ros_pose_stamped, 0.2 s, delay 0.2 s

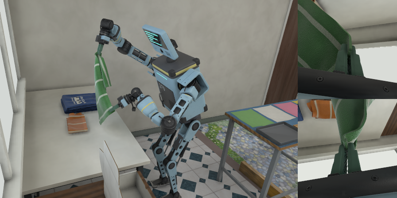R 584 -148 1365, 36 20 -91, -25 96 11, 4. L 573 103 1032, 83 -15 -54, 33 91 26, 3. Base. Camera 986 1505 1769, -40 -82 -40, -91 42 6
right_pose: {position: {x: 0.5840, y: -0.1478, z: 1.3650}, orientation: {x: -0.111, y: 0.971, z: 0.081, w: 0.195}}
right_gripper: {position: 0.0043}
left_pose: {position: {x: 0.5732, y: 0.1032, z: 1.0325}, orientation: {x: 0.214, y: 0.850, z: 0.030, w: 0.481}}
left_gripper: {position: 0.0030}
base: {forward: 0.0000, left: 0.0000, turn_left: 0.000}

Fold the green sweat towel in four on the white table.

right_pose: {position: {x: 0.5786, y: -0.1661, z: 1.3428}, orientation: {x: -0.232, y: 0.952, z: 0.043, w: 0.195}}
right_gripper: {position: 0.0000}
left_pose: {position: {x: 0.5680, y: 0.1376, z: 1.0570}, orientation: {x: 0.300, y: 0.853, z: 0.067, w: 0.422}}
left_gripper: {position: 0.0002}
base: {forward: 0.0000, left: -0.0001, turn_left: 0.000}
